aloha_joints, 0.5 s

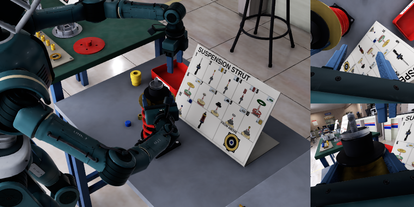R joints 58 36 -88 79 4 41 -124, 502 0 970, 13 99 1, 99 -13 0, 80. L joints 88 9 -82 49 84 -96 -5, 599 84 1031, -1 1 -100, 71 71 0, 64. Torso joints 448. Base. Camera 148 -1304 2022, 20 75 -63, 96 -29 -4
[1.543, 0.157, -1.437, 0.858, 1.466, -1.669, -0.092, 0.58, 1.014, 0.634, -1.542, 1.387, 0.076, 0.708, -2.171, 0.73, 0.448, 0.000, 0.000, 0.000]

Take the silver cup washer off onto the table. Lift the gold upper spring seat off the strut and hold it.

[1.636, 0.139, -1.419, 1.124, 1.558, -1.762, -0.160, 0.58, 1.013, 0.634, -1.542, 1.387, 0.076, 0.708, -2.171, 0.73, 0.448, 0.000, 0.000, 0.000]
